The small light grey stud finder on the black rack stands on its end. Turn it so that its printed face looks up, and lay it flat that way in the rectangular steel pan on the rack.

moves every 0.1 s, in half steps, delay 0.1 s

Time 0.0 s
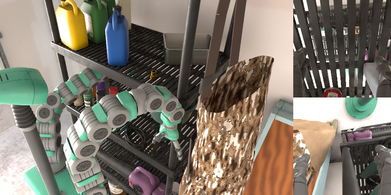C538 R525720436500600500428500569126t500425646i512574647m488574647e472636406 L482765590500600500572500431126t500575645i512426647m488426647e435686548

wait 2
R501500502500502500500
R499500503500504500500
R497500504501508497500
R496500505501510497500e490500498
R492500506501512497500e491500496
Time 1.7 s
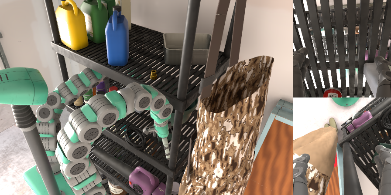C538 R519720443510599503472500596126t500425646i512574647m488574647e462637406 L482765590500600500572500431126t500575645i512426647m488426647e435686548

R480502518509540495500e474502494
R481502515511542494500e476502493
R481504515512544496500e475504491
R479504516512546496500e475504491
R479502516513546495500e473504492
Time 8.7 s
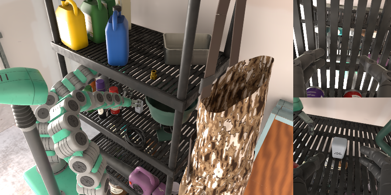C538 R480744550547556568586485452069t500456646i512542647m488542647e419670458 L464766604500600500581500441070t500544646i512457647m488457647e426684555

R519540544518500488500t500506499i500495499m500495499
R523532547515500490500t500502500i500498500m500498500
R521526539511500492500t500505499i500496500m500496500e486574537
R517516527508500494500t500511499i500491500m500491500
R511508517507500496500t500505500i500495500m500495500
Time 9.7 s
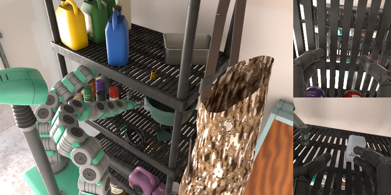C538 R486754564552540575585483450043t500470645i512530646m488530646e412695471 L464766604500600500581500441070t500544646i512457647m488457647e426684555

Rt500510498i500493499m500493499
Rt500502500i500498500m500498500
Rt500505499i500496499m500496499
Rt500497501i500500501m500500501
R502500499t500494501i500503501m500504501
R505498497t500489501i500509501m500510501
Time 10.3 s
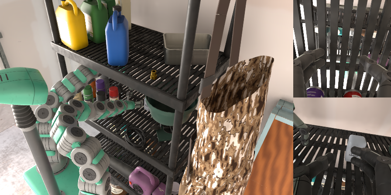C538 R487754564552540575585483450033t500475645i512525646m488525646e412695471 L464766604500600500581500441070t500544646i512457647m488457647e426684555

R511498494502500499500t500485500i500514500m500514500
R520498491501502497500t500488500m500512500
R528496492
R532496496502502499500
R533498503502504499500
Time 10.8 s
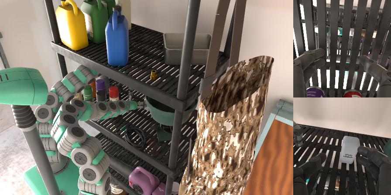C538 R491753562554539575584483449063t500459645i512539647m488539647e414695472 L464766604500600500581500441070t500544646i512457647m488457647e426684555

R528500510i500501500
R525500516
R520500521
R518502522
R518504520
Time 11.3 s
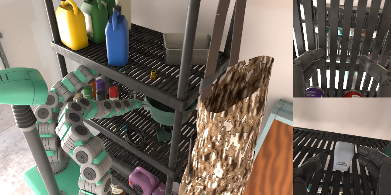C538 R498753566555539574583483447064t500459645i512540646m488540647e420695476 L464766604500600500581500441070t500544646i512457647m488457647e426684555

R516504517t500503500i500497500m500497500
R511502512t500508500i500492500m500492500
R507500510t500512500i500488500m500488500
Rt500512500i500489500m500488500
Rt500506499i500495499m500495499
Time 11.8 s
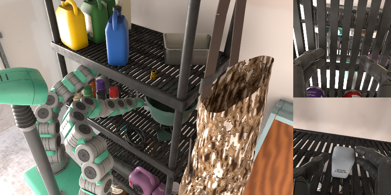C538 R502754570555539574583483447048t500467646i512532647m488532647e424697479 L464766604500600500581500441070t500544646i512457647m488457647e426684555

R500500500t500512497i500491498m500491498
R500500500t500519493i500487496m500485495
Rt500517494i500489497m500485496
Rt500517495i500490498m500480495
Rt500513497i500496500
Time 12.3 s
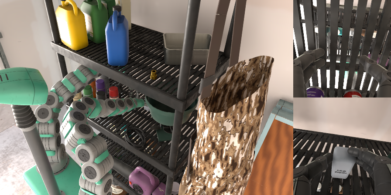C538 R502754570555539574583483447033t500475644i512517643m488532647e424697479 L464766604500600500581500441070t500544646i512457647m488457647e426684555

Rt500511497i500499500m500482496
R500498500t500508498i500503501m500484497
R499492498494500506500t500506499i500505502m500486498
R495484496488502511500t500504500i500505502m500487498
R486482482484502513500i500504501m500488498
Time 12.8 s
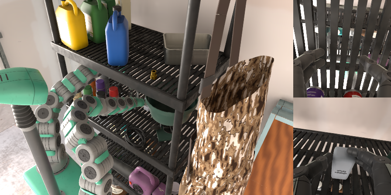C538 R502753569554542573584484448034t500474645i512518644m488532647e425694479 L464766604500600500581500441070t500544646i512457647m488457647e426684555

R476486468481502515500t500504499i500503501m500490498
R467494454477504517500t500504499i500503501
R463500452477504517500i500503501m500492499
R471504463479502516500t500504499
R484506479482502514500m500491498
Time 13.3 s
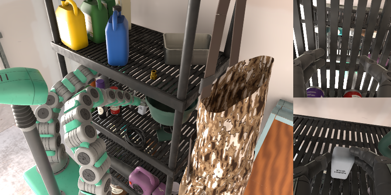C538 R494751559548562562584486448038t500472646i512522646m488531647e431675472 L464766604500600500581500441070t500544646i512457647m488457647e426684555

R504506503489502508500
R521506523495502503500
R527506533t500506498
R527510533500502500500t500507498i500499499m500491498
R527516529504504498500
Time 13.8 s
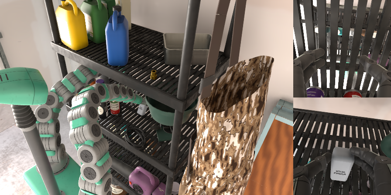C538 R498753564546568557584487448038t500472645i512523646m488530647e439672477 L464766604500600500581500441070t500544646i512457647m488457647e426684555

R524518528506504494500t500508498i500498499m500490498
R523520526508502494500m500489497
R522522524510502493500t500509498i500498500m500488497
R518524522510502493500
R518526520509500491500
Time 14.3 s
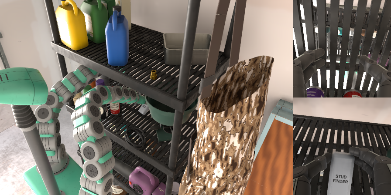C538 R503758570551563559582486445036t500472645i512521645m488530647e439680483 L464766604500600500581500441070t500544646i512457647m488457647e426684555

R515528515510500493500
R513528511510500493500t500511497i500498499m500486497
R511526512508500494500t500519494i500491497m500480495
R508524511t500524492i500488496m500476493
R505516504502500499500i500490497m500475493
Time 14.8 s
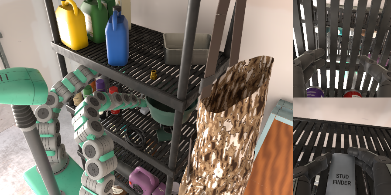C538 R507766575555555563581485443032t500474645i512514643m488531647e436695488 L464766604500600500581500441070t500544646i512457647m488457647e426684555

Rt500524491i500495499m500472491
R502498499t500522492i500497499
R500494500t500521492m500471491
R499488498
R498480496t500520493m500473492
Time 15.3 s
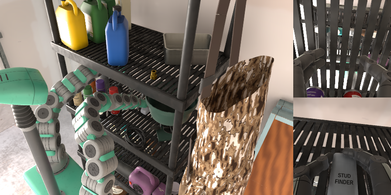C538 R507766575555555563581485443028t500476645i512509641m488532647e436695488 L464766604500600500581500441070t500544646i512457647m488457647e426684555

R494470494t500519493i500501501m500472492
R491462491
R490464490
R491470491
R494484497
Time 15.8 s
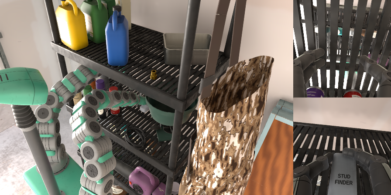C538 R506758573555554564581485443028t500475645i512508641m488532647e435689485 L464766604500600500581500441070t500544646i512457647m488457647e426684555

hold
R500500500t500518493i500502501
Rt500518494
R499498498
R492498489
R481494474498500501500
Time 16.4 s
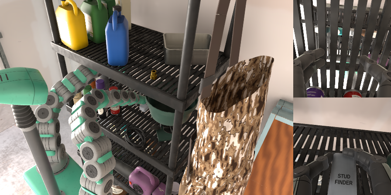C538 R505756571555554564581485443028t500475645i512508641m488532647e433687483 L464766604500600500581500441070t500544646i512457647m488457647e426684555

R469488455496500502500
R462482437495498503500
R457472423496496505500
R456466413496496505500
R456460410496496505500
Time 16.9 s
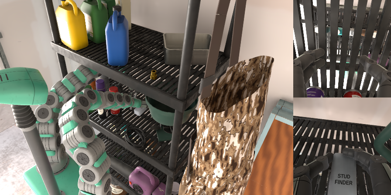C538 R496752556552557564583485446028t500475645i512508641m488532647e428678472 L464766604500600500581500441070t500544646i512457647m488457647e426684555

R463458409493494504500
R465452410493492504500
R468450410495492503500
R471444411497492504500
R476444408495492503500
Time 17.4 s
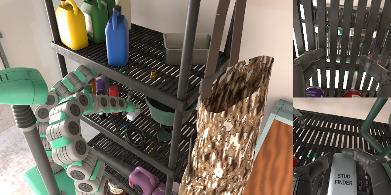C538 R485739531546561565587486452028t500475645i512508641m488532647e425662445 L464766604500600500581500441070t500544646i512457647m488457647e426684555

R478440412495492503500
R481436413496492502500e524456379
R483434414496492502500
R486434414496494502500
R488430418498494501500i500503502
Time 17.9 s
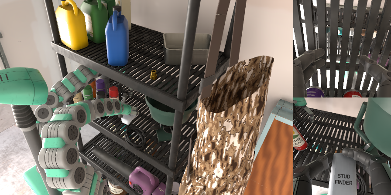C538 R480723508539563567591487460028t500475645i512508641m488532647e431650412 L464766604500600500581500441070t500544646i512457647m488457647e426684555

R488426418497492499500
R490424422497494499500
R493420427500496500500
R497416431502496499500e518492402
R498410433504496498500e516494407
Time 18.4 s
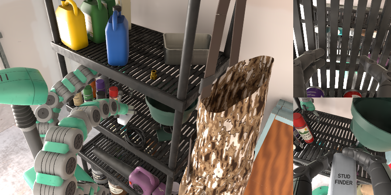C538 R477703487534563570593487466028t500475645i512509641m488532647e435646381 L464766604500600500581500441070t500544646i512457647m488457647e426684555

R500406441505500497500e508496421
R503404446507502496500
R508400455507502496500
R510396463507504496500
R514394472509506495500
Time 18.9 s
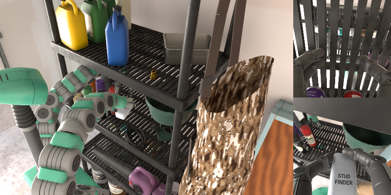C538 R477674471536557574593487465028t500475645i512509641m488532647e437644359 L464766604500600500581500441070t500544646i512457647m488457647e426684555

R517394482510506493500
R523392492510508493500e498476505
R527396504509510495500t500517494i500503502e501470520
R530400514509510495500e500468534
R532400522509510495500e501466545
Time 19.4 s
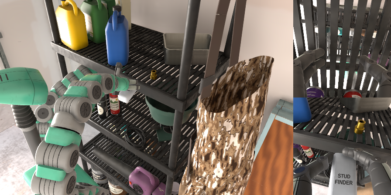C538 R484646470544549575590485458028t500475645i512509641m488532647e437636361 L464766604500600500581500441070t500544646i512457647m488457647e426684555

R538408532506510494500e506464558
R540410542506512494500e510464570
R544418549504512495500e516466580
R549426558503510496500e520468589
R553436569503510496500
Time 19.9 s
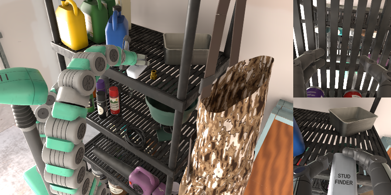C538 R494624480551546573585484450028t500475645i512509642m488532647e440628376 L464766604500600501581500441070t500544646i512457647m488457647e426684555

R555448573505510497500
R557458581504508495500
R560468586504508495500
R560478588506508494500
R559488589506506494500
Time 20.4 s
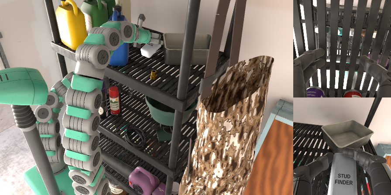C538 R509612501557543570581484443028t500475645i512509642m488532647e449623405 L464766604500600500581500441070t500544646i512457647m488457647e426684555

R553496583504506495500
R547500570504504495500
R534502552504504495500
R522504538503502496500
R510500519
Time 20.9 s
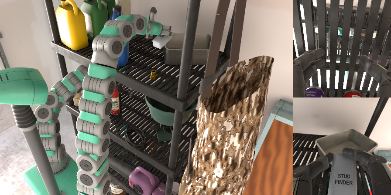C538 R521611520562539568578483439028t500475645i512509642m488532647e457626429 L464766604500600500581500441070t500544646i512457647m488457647e426684555

hold
Rt500516495i500504502m500473491
R499498498502500499500
hold
hold
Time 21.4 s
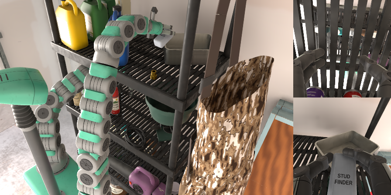C538 R522611522562537569578483439028t500475645i512509642m488532647e458626430 L464766604500600500581500441070t500544646i512457647m488457647e426684555

R510500510
R524502524
R540506540501502497500
R552514554
R563526566
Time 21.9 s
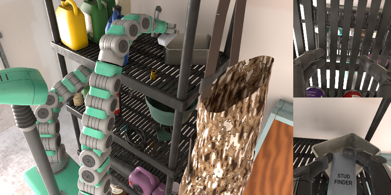C538 R529612528563537568577483439029t500475645i512509642m488532647e461628436 L464766604500600500581500441070t500544646i512457647m488457647e426684555

R566532569
R565550567498502501500
R561558558499502503500
R557570551496502505500
R550578543494502506500
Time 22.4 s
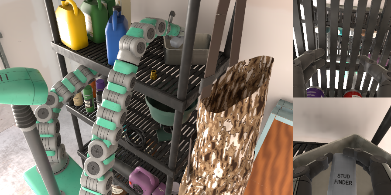C538 R546624545563539567577483438029t500475645i512509642m488532647e475638456 L464766604500600500581500441070t500544646i512457647m488457647e426684555

R538576534492502506500
R525566521490500507500
R515552510493500508500
R509540504493500508500t500512496i500502501m500480494
R504526503494500506500t500504499i500501501m500493499
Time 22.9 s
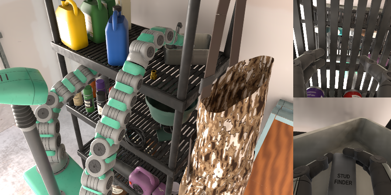C538 R554643552560548563577484439029t500475645i512510642m488532647e482644464 L464766604500600500581500441070t500544646i512457647m488457647e426684555

R501520502496500505500t500499500i500500499m500501500
R500514500497500504500i500500499
R500508500496500502500
hold
hold
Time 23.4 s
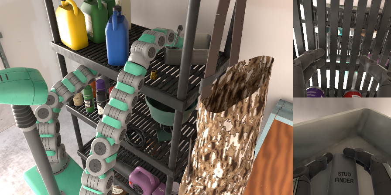C538 R554647552559552562578484439032t500473645i512510642m488534647e483645465 L464766604500600500581500441070t500544646i512457647m488457647e426684555

R503502501502500499500t500498500i500503501m500502500
R500500500504500498500t500491500i500517503m500508500
Rt500483499i500526504m500515499
Rt500486500i500525504m500511499
R502496499t500492500i500517502m500505499
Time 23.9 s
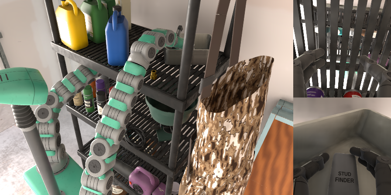C538 R554647552560550563578484439056t500462645i512528645m488543647e482644463 L464766604500600500581500441070t500544646i512457647m488457647e426684555

R503492501i500509501m500498500
R500482500502500499500m500496500
R498470496504500495500m500495500
R492458489507500492500
R482446478509502491500i500501500m500498500
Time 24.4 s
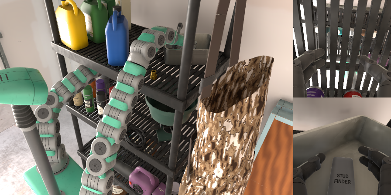C538 R554641552560548564577484439067t500458645i512540647m488542646e483645465 L464766604500600500581500441070t500544646i512457647m488457647e426684555

R465440464510502490500
R451436451510500490500
R442446438509498491500
R434454431508498494500
R430466428505500497500
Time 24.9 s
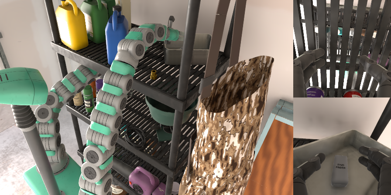C538 R542626539565536567576483437066t500458645i512541647m488541646e472634448 L464766604500600500581500441070t500544646i512457647m488457647e426684555

R427478428502500499500e442472408
R433490429
R439494437
R455500454
R470504469
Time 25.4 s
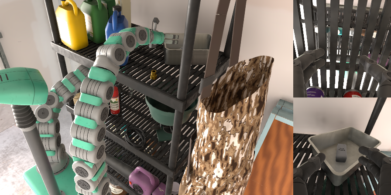C538 R524622520565533568575483436066t500458645i512541647m488541646e454627421 L464766604500600500581500441070t500544646i512457647m488457647e426684555

R485504485
R494498494
hold
hold
hold
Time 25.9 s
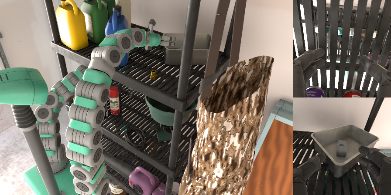C538 R522622518565534568575483437066t500458645i512541647m488541646e453627419 L464766604500600500581500441070t500544646i512457647m488457647e426684555

hold
hold
hold
hold
hold
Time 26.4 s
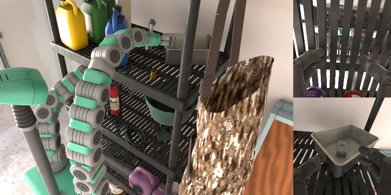C538 R522622518565535568576483437066t500458645i512541647m488541646e453627419 L464766604500600500581500441070t500544646i512457647m488457647e426684555

hold
hold
hold
hold
hold
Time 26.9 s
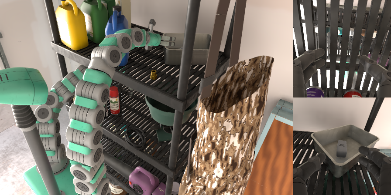C538 R522622518565534568576483437066t500458645i512541647m488541646e453627419 L464766604500600500581500441070t500544646i512457647m488457647e426684555

done
